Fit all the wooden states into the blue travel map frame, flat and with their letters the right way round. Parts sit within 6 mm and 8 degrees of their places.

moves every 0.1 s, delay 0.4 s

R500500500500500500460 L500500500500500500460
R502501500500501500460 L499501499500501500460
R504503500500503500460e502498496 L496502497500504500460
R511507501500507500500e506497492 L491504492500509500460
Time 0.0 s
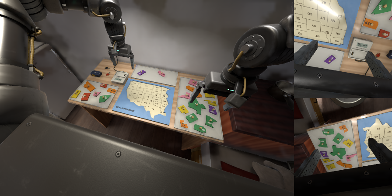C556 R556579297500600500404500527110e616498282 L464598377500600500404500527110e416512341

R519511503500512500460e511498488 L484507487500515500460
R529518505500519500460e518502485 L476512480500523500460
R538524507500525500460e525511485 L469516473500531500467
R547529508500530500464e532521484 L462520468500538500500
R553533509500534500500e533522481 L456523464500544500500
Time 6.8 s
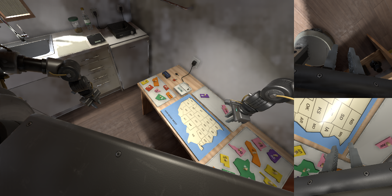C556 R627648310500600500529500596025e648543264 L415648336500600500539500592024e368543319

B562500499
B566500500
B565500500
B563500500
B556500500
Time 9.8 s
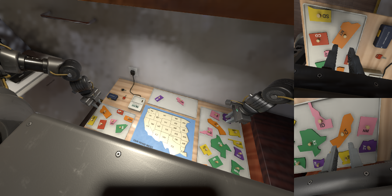C556 R627648309500600500529500596025e648543265 L415648336500600500540500592024e367543319

hold
hold
R500503500
R500508500e500511500
R499519501500501500500e500519502
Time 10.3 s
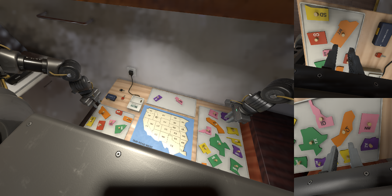C556 R627648310500600500529500596025e648543264 L415648336500600500540500592024e368543319

R500531501500502500500e498525504 Le500501500
R500540502500503500500
R500544501
R499536501500502500500
R499524501
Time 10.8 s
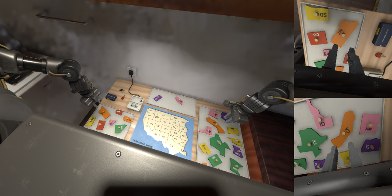C556 R627652310500600500530500595025e648547264 L415648336500600500540500592024e368543319

R499512501501502500500
hold
R500501500
hold
hold
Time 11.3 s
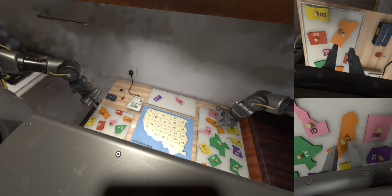C556 R626669311500600500533500594025e645558268 L415648336500600500540500592024e367543319

R499505500
R498511500
R499515500
R500514500
R500512500
R500509500500500500476
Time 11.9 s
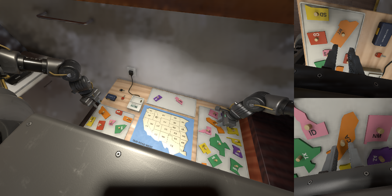C556 R626670311500600500534500594025e645559268 L415648336500600500540500592024e368543319

hold
R500502499
hold
R500499500
R500492500 L500503500
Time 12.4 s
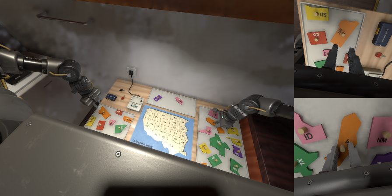C556 R626676311500600500534500594016e643564270 L415648336500600500540500592024e368543319

R500483500 L500508500
R497475500500502500500 L499519500e500516502
R492472500500505500500 L499530500e500526501
R483474500500512500500 L498540500e501533501
R475480500499519500500 L498543500e504535501
R464487500499528500500 L499536500e501528499
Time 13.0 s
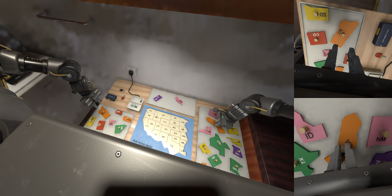C556 R626674311500600500534500594010e644562269 L415649336500600500540500592024e368544319

R455493500500536500500 L499524500e502519499
R445497499500543500500 L500512500
R440500498500547500500 L500505500
R437500499500549500500e474513532
R436500499500550500500e469512535
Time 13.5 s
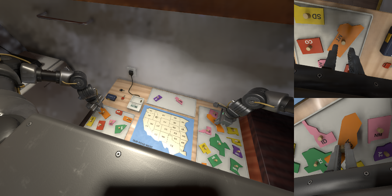C556 R617663311500600500556500583010e644557270 L414666336500600499540501592024e369558320

R435500500500551500500
R436500499500551500500
R436500499500551500500
R436500499500551500500e450507537
R436500499500551500500e446501537
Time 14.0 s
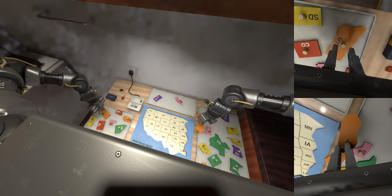C556 R589662310500600500597500523010e634563283 L414669336500600500540500592024e369560320

R437499500500551500500e443495535
R436499499500551501500e440498530
R436500499500551500500e437497527
R436500499500551500500e437502521
R437500499500551500500e436499517
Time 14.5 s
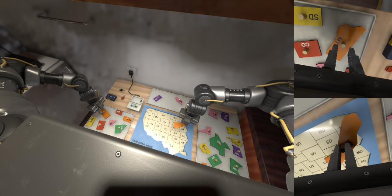C556 R561663310500600500587500451010e612568300 L414669336500600500540500592024e369560320

R439501499500549500500e440503511
R442502499501546500500e444507506
R448505499500542500500e449508502
R456507499500536500500e455505500
R465509500500528500500e465506498
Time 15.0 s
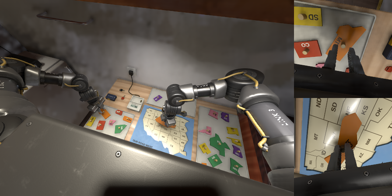C556 R528663309500600500514500401010e583568312 L414669336500600500540500592024e369560320

R473511499501522501500e474511496
R482510499501515501500
R490508500500509500500
hold
R499502500500501500500
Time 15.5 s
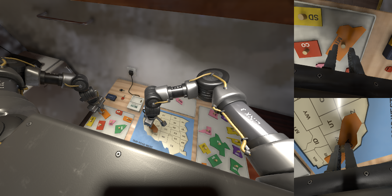C556 R505665309500600499452500412010e559570313 L414669336500600500540500592024e370561320

hold
hold
hold
R500504499 L500504500
R499509499 L500508501
R499512499 L500511501
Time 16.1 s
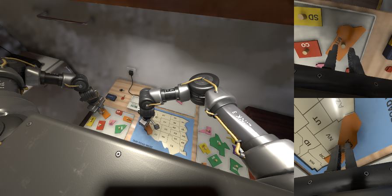C556 R499669309500600500439500421010e554574312 L414670336500600500540500592024e370561320

R500511499 L501510501
R501509499 L501510499
R501508499 L500509500
R499506500 L500508500
R498506499 L500506500
hold
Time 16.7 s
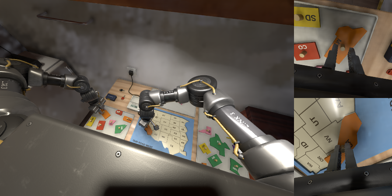C556 R499672309500600500439500421010e554577311 L414673336500600500540500592024e371562321

L500501500
hold
hold
R500500500500501500514 L500500500500500500476
hold
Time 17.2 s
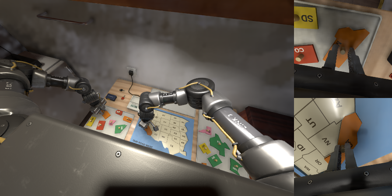C556 R499675308500600500439500421010e553579310 L414677336500600500540500592024e372564321

hold
hold
R501496500 L501495500
R501489500 L501487500
R502481500 L502479500
R505475498 L505473499
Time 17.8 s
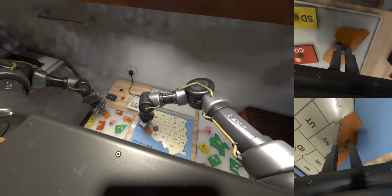C556 R499676308500600500439500421024e553579310 L414677336500600500540500592010e372565321

R513474496 L513473498500499500500
R523478493 L524476498500497500500
R536485490e534485505 L536484498500496500500e523496523
R548492486e540479505 L548490498500495501500
R560496484e550480502 L559495497500494501500
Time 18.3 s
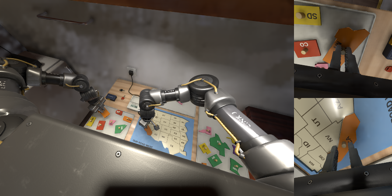C556 R500668308500600500439500421024e555575311 L416669336500600500540500592010e370561320

R568499481e561488496 L568498497500493500500
R573500479e569495489 L573500496500492500500
R574500478e573499482 L575500496500492500500
R575500478e577501474 L575499496500492500500
R574500478e577502466 L574500496500492499500
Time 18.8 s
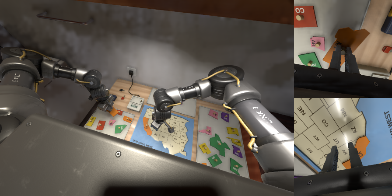C556 R521662302500600500439500421024e571567314 L436662335500600500532500595010e382560331

R573501478e576499459 L574500495500492499500
R572500479e575494452 L574500495500492500500
R573500479e573491443 L574499496500492500500
R575500479e570489434 L574499496500492500500
R574500478e563488427 L572500496500492499500
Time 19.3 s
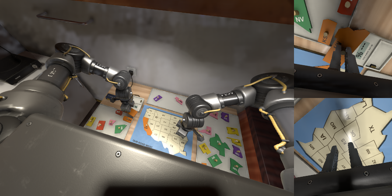C556 R556662292500600500439500421024e606566304 L471663333500600500519500598010e416564347

R573500478e555486423 L570501496501492499500
R573500479 L564503497501493499500
R573500479 L556506497500494500500
R573500479 L545509497500495500500
R570501480 L536511498500496499500
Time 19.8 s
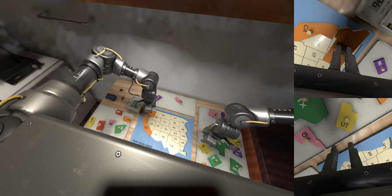C556 R590663283500600500439500421024e639562276 L506663331500600500506500600010e451567348

R564504481 L525511499501497499500
R555508484 L515509500
R545511487 L508505500
R536513490
R526512493
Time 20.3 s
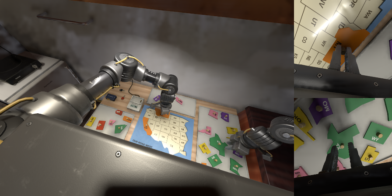C556 R625663273500600500438500421024e656556239 L529666330500600500497500600010e474571341

R516510496e500506492
R508506498e500505495
Re500503497
hold
hold
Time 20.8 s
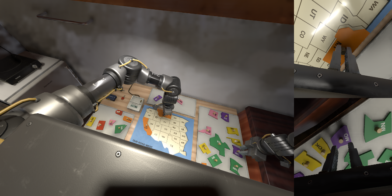C556 R643669267500600500439500421024e658557225 L532668330500600501496499600010e479573338

hold
R500503501 L499506500
R500507501 L499511500
R500510501 L499514500
R499511501 L500511500
R499510500 L500509500
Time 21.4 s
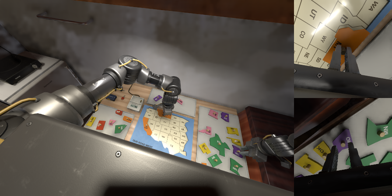C556 R645670267500600500439500421024e658558224 L532668330500600501496499600010e479573338

R500509500 L500507499
R500508499 L500506500
R500506500 L500505501
R500503500 L500504502
R500501500
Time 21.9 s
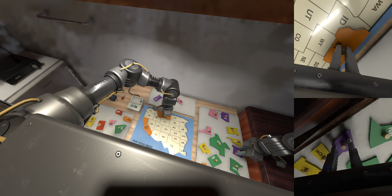C556 R645674268500600500438500421024e657560226 L532674330500600501496499600010e479576337

hold
hold
hold
L500500500
hold
